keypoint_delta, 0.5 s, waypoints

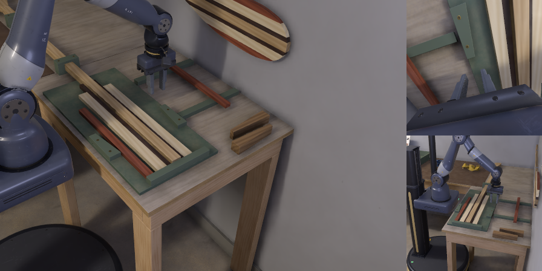R -96 746 1118, 0 100 -1, -76 -1 -65, 32. Base. Camera 1670, 4 64 77, 100 -7 0

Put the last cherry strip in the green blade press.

R570511681499499500499499500 B500500500
